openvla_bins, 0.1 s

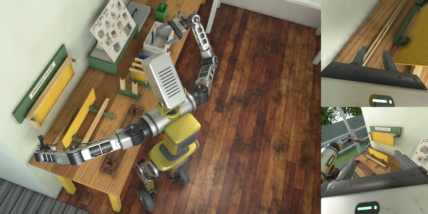R 18 -414 1732, -86 50 -11, -49 -77 41, 110. L -670 233 1839, -7 -16 98, 100 -1 7, 48. Base. Camera 1781, 6 -53 -85

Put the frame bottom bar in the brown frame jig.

128 128 128 128 128 128 255 131 123 139 129 133 140 111 128 128 128
